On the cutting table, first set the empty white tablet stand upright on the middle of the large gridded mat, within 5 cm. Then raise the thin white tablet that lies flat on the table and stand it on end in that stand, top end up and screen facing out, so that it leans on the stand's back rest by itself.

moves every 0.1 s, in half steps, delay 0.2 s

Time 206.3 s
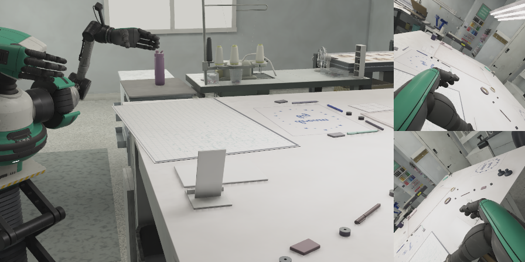C516 R407545566568526569570506429096t515488623i521606624m504606625r487607622l472604602e313602529 L452547695555530423417512445096t515512623i521394624m504394625r487393622l472396602e375599768

hold
L505504491497502500500
L514510476496506498500
R500500500 L526518456493512498500
L536526437489518499500
L545534422487522500500
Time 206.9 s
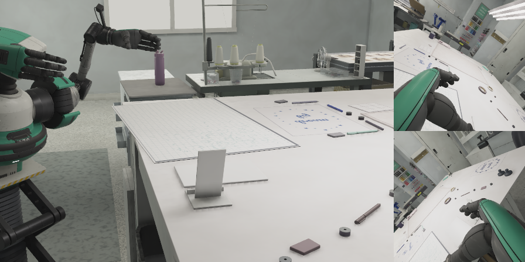C516 R407545566568526569570506429096t515488623i521606624m504606625r487607622l472604602e313602529 L454549691552528419415511449096t515512623i521394624m504394625r487393622l472396602e376599768

L550538413486524499500
L550538410483524498500
L550538410483524498500
L551536407486522499500
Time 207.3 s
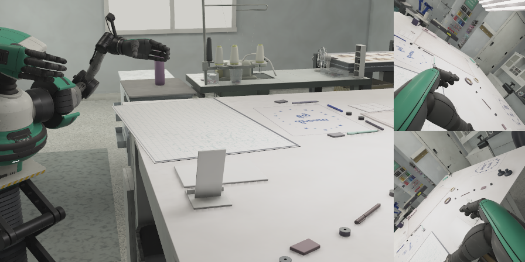C516 R407545566568526569570506429096t515488623i521606624m504606625r487607622l472604602e313602529 L463555673539519410408508462096t515512623i521394624m504394625r487393622l472396602e385596767

L549536406489518499500
L548534404490516500500
L547532405493514501500
L544530402496512501500
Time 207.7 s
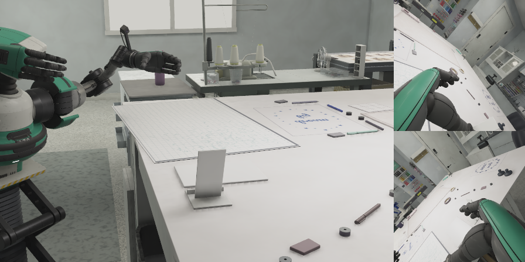C516 R407545566568526569570506429096t515488623i521606624m504606625r487607622l472604602e313602529 L472562654525512404403505475096t515512623i521394624m504394625r487393622l472396602e402594762

L543528401498510501500
L542528399501506502500
L539524399504504502500
L537522397505502503500e585512415
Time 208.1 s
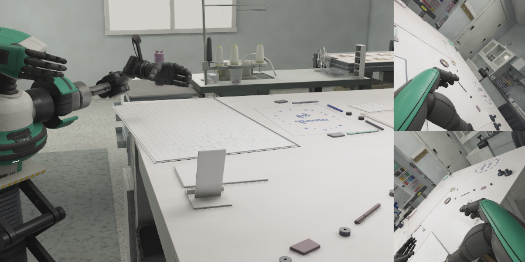C516 R407545566568526569570506429096t515488623i521606624m504606625r487607622l472604602e313602529 L480567636518510402402504483096t515512623i521394624m504394625r487393622l472396602e417595754

L537522397508498504500e578510408
L537520397508498504500e568506403
L536520396510498502500e560506399
L535518397510498502500e550502397
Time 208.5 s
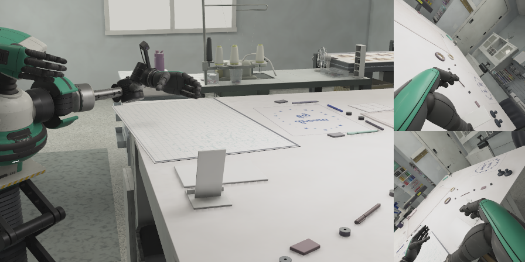C516 R407545566568526569570506429096t515488623i521606624m504606625r487607622l472604602e313602529 L487572615516515402401503484096t515512623i521394624m504394625r487393622l472396602e434598736

L535520397510498502500e542500393
L537518397508498504500e532496394
L537520397508498504500e523496396
L536520398510498502500e517492391
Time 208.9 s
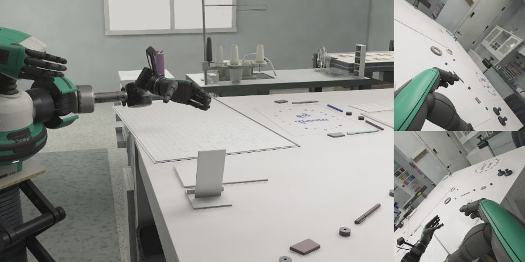C516 R407545566568526569570506429096t515488623i521606624m504606625r487607622l472604602e313602529 L494577594515522404401502485096t515512623i521394624m504394625r487393622l472396602e444599716

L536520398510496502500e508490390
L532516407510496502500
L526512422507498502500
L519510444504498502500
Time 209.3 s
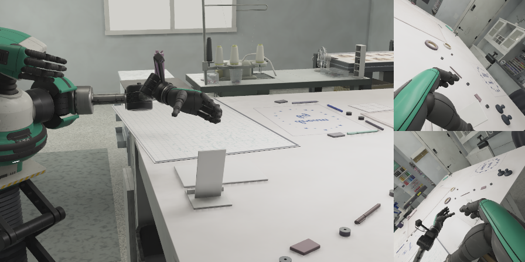C516 R407545565568526569570506429096t515488623i521606624m504606625r487607622l472604602e313602529 L501582571515529406401500484096t515512623i521394624m504394625r487393622l472396602e447597689

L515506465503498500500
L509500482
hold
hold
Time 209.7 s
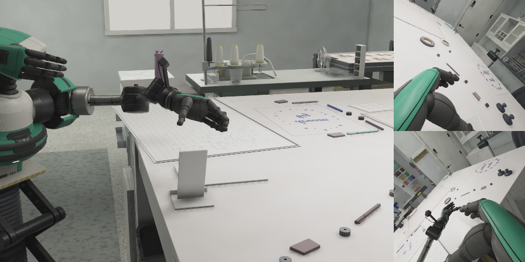C516 R407545566568526569570506429096t515488623i521606624m504606625r487607622l472604602e313602529 L504584562515532407401500484096t515512623i521394624m504394625r487393622l472396602e446596679

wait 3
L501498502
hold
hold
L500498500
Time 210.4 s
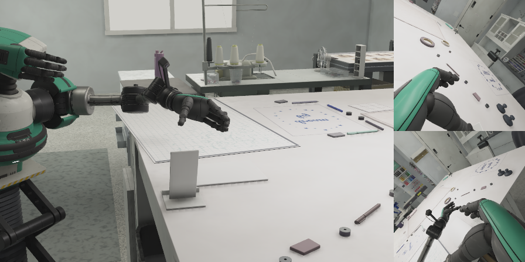C516 R407545566568526569570506429096t515488623i521606624m504606625r487607622l472604602e313603529 L504583562516532407401500483096t515512623i521394624m504394625r487393622l472396602e446596679

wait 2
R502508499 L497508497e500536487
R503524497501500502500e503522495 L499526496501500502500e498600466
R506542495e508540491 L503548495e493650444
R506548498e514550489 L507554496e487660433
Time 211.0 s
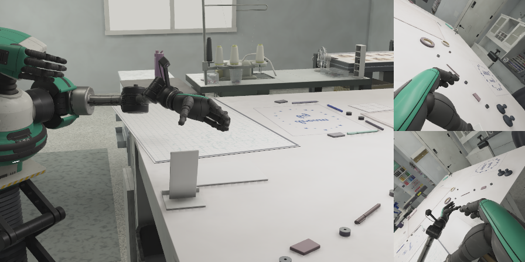C516 R407546566568526569570506429096t515488623i521606624m504606625r487607622l472604602e313603529 L504583562516532406401500483096t515512623i521394624m504394625r487393622l472396602e446598678

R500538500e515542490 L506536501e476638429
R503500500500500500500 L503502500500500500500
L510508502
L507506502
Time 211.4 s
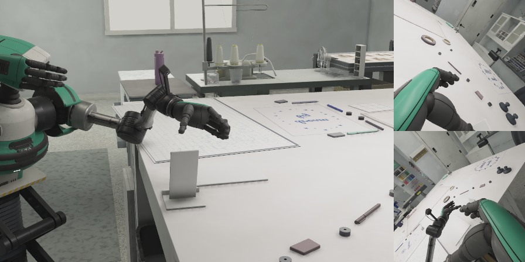C516 R405549566568525569570505429096t515488623i521606624m504606625r487607622l472604602e314608528 L504590561515533407401500484096t515512623i521394624m504394625r487393622l472396602e445619670

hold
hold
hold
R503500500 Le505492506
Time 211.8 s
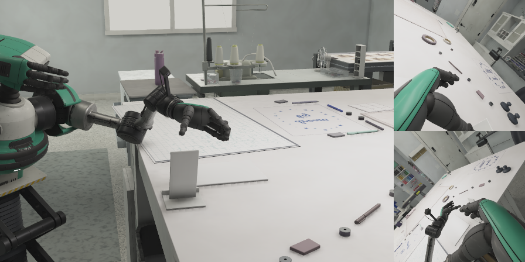C516 R407553565568526569570507429096t515488623i521606624m504606625r487607622l472604602e313609528 L505590562516533407401500483096t515512623i521394624m504394625r487393622l472396602e445619670

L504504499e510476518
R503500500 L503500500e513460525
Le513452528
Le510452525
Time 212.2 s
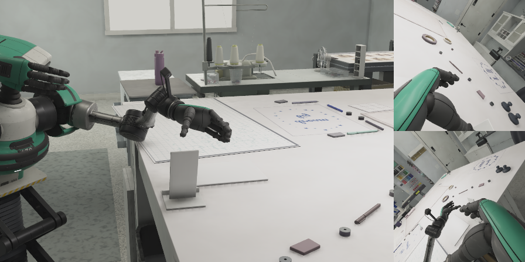C516 R408553565567526569570507429096t515488623i521606624m504606625r487607622l472604602e314609528 L506591561516533407401500483096t515512623i521394624m504394625r487393622l472396602e446617671

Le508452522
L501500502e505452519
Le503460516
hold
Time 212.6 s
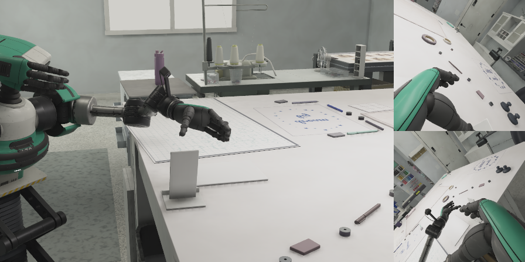C516 R408553565568526569570507429096t515488623i521606624m504606625r487607622l472604602e314609528 L505590561516533407401500483096t515512623i521394624m504394625r487393622l472396602e448607676

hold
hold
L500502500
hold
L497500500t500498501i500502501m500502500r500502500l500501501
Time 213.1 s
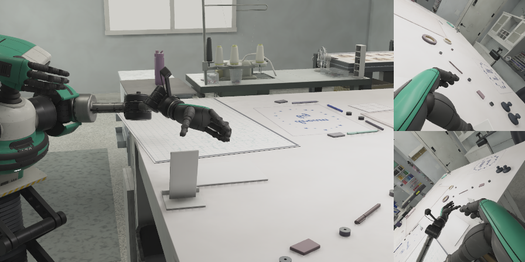C516 R408553565567526569570507429096t515488623i521606624m504606625r487607622l472604602e314609528 L505590562516533407401500483096t515512623i521394624m504394625r487393622l472396602e448602678

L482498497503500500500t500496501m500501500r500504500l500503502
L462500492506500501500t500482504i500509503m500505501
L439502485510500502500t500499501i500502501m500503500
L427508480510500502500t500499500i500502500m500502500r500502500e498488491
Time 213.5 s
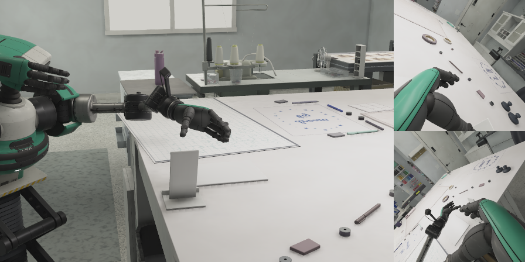C516 R408553565567526569570507429096t515488623i521606624m504606625r487607622l472604602e314609528 L504591561516534407401500483096t515510624i521396625m504395625r488395622l472397603e448602678

L438520465508500501500t500504498i500501499m500504499r500504500l500503501
L464536452506500501500t500500499i500501499
L489546445504500502500i500498499m500503500
L503544446i500496498
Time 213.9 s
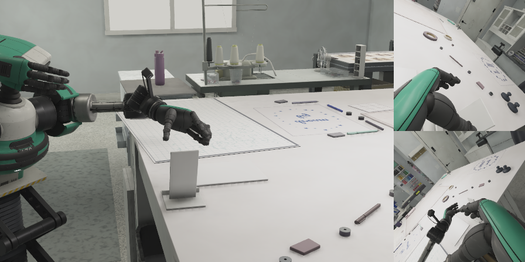C516 R408553565567526569570507429096t515488623i521606624m504606625r487607622l472604602e314609528 L492593557516539409402500483090t515505625i521403627m504398625r488399622l472399604e448601676

L508536452i500496498
L507528458i500497498l501502501
L507520461i500497498
L507518461i500497498
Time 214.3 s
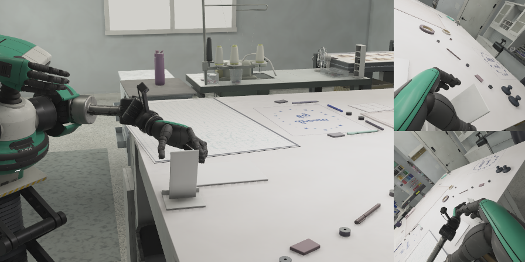C516 R408553565568526569570507429096t515488623i521606624m504606625r487607622l472604602e314609528 L491602547516541410402500483087t515505624i521405627m504401625r488401622l472401605e445604666

L508518462i500496498
L507518464i501496498
L505514468i501495497e478494464
L503510475i501494496
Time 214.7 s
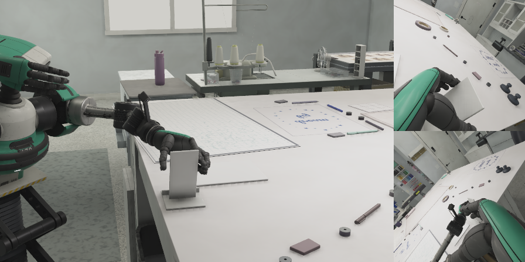C516 R408553565568526569570507429096t515488623i521606624m504606625r487607622l472604602e314609528 L492606538515541410401500483086t515505624i520406627m504401625r488401622l473403606e441605658

L501504486i500496497
Li500498499
Li500500501
L501498502i500501501
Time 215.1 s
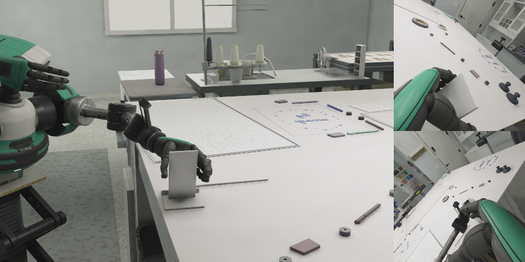C516 R408553565568526569570507429096t515488623i521606624m504606625r487607622l472604602e313609528 L493608533515541410401500483089t515505624i521401624m504401625r488401622l473403606e437604652

hold
Lt500494500i500506500m500505500r500505500l500514503
hold
Lt500494500i500505500m500505500r500505500l500512502
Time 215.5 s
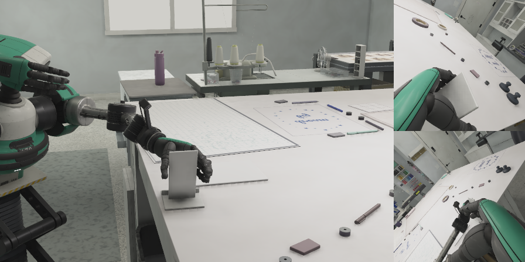C516 R408553565568526569570507429096t515488623i521606624m504606625r487607622l472604602e313609528 L493608533516541410402500483088t515505624i521401625m504402625r488401622l473404606e437604652

Lt500494500i500506500m500505500r500505500l500503501
Lt500499500i500506500m500505500r500505500
Li500506500m500505500r500505500
Li500506500m500505500r500505500l500501500
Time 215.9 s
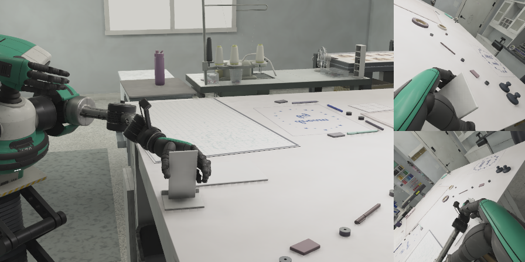C516 R408553565567526569570507429096t515488623i521606624m504606625r487607622l472604602e313609528 L493608533516541410402500483075t515498624i521408625m504407625r488407622l473416609e437604652

Li500506500m500505500r500505500
Li500506500m500505500r500505500
Li500505500m500505500r500505500
Li500505500m500505500r500505500
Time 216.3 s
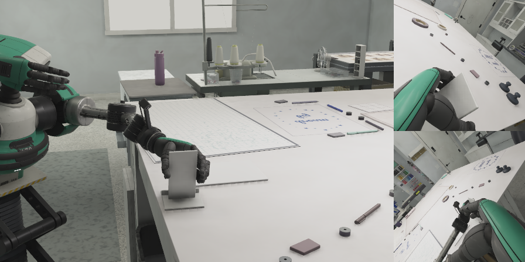C516 R408553565567526569570507429096t515488623i521606624m504606625r487607622l472604602e313609528 L493608533516541410402500483068t516499624i521417625m504415625r488414622l473416609e437604652

Li500505500m500505500r500505500
Li500505500m500505500r500505500
Li500505500m500505500r500505500
Li500505500m500505500r500505500
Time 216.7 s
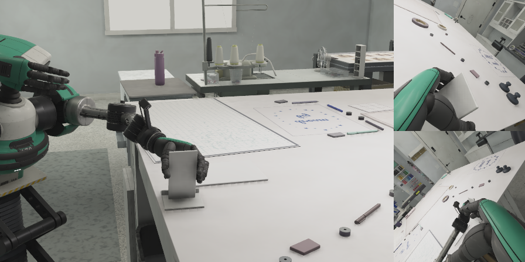C516 R408553565567526569570507429096t515488623i521606624m504606625r487607622l472604602e313609528 L493608533516541410402500483062t516499624i521423625m504420625r488420622l473416609e437604652

Li500504500m500505500r500505500
Li500499500m500505500r500505500
Lm500505500r500505500
Lm500505500r500505500
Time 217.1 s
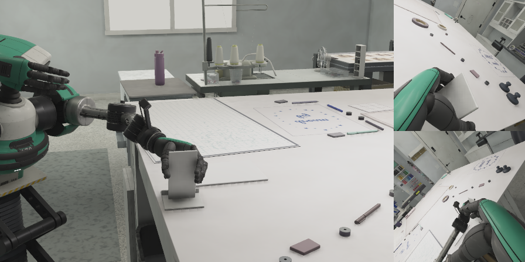C516 R408553565567526569570507429096t515488623i521606624m504606625r487607622l472604602e313609528 L493608533516541410402500483057t516499624i521428625m504426625r488426622l473416609e437604652

Lm500505500r500505500
Lm500505500r500505500
Lm500505500r500505500
Lm500505500r500499500
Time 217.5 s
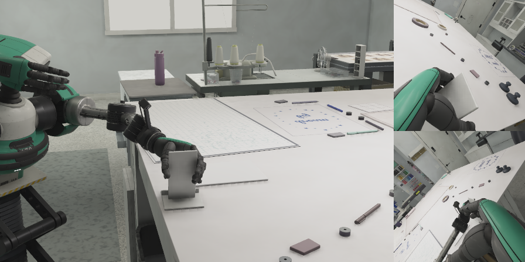C516 R408553565567526569570507429096t515488623i521606624m504606625r487607622l472604602e313609528 L493608533516541410402500483054t516499624i521426625m504433625r488432622l473416609e437604652

Lm500505500
Lm500505500
Lm500505500
Lm500505500
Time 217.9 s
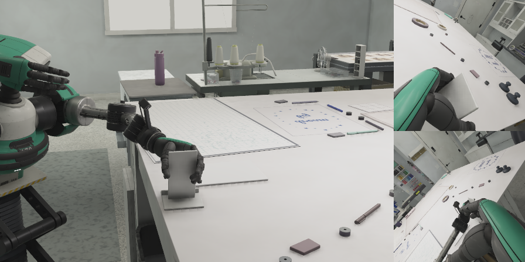C516 R408553565567526569570507429096t515488623i521606624m504606625r487607622l472604602e313609528 L493608533516541410402500483052t516499624i521426625m504438625r488432622l473416609e437604652

Lt500494501i500501500m500500499l500501500
Lt500487501i500504500m500501499r500501500l500502500
Lt500480500i500508499m500502498r500502499
Lt500480499i500508498m500505498r500503499l500503501
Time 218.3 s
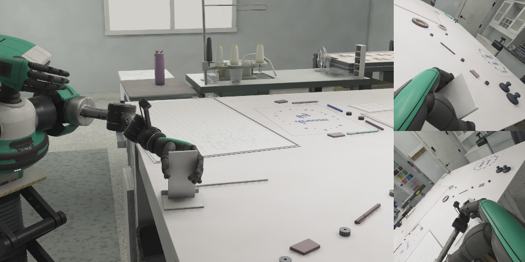C516 R408553565567526569570507429096t515488623i521606624m504606625r487607622l472604602e313609528 L493608533516541410402500483047t516497625i521427625m504441625r488432622l473416609e437604652

Lt500484499i500508498l500504501
Lm500505498
Li500504500
Lm500504499r500502500
L498498501
L500482500
L500462503
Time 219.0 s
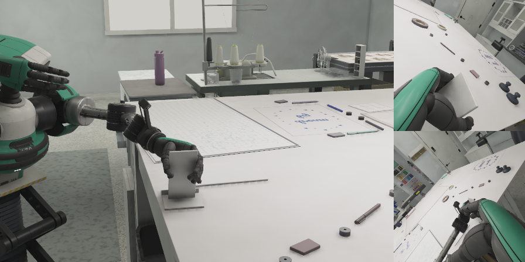C516 R408553565567526569570507429096t515488623i521606624m504606625r487607622l472604602e313609528 L493608533516541410401500483039t516491624i521430624m504443624r488433621l473417609e437604652

L494442512t498487500i500505499m500503499r500503499
L489432527
L485438545
L481450556e531482560
